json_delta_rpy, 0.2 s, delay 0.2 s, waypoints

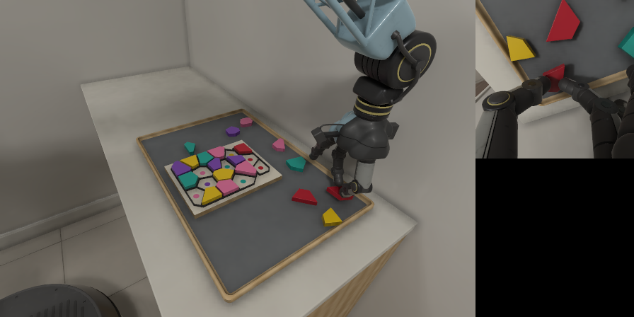R 910 -198 60, 1 0 -100, 36 93 0, 10, tips 0 -18 176, 30 107 170, 0 16 178, -30 108 170. Camera 509 -448 444, 37 70 -62, 89 -45 2

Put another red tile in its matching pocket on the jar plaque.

{"arm": {"position": {"x": -63.8, "y": 95.0, "z": 27.6}, "rotation": {"roll": 0.2, "pitch": 0.3, "yaw": -32.6}, "grip": 0.00, "thumb": {"thumb_x": 0.0, "thumb_y": 12.2, "thumb_z": -5.0}, "index": {"index_x": 0.0, "index_y": -9.9, "index_z": 6.1}, "middle": {"middle_x": 0.0, "middle_y": -20.8, "middle_z": -9.5}, "ring": {"ring_x": 0.0, "ring_y": -10.1, "ring_z": 4.9}}}
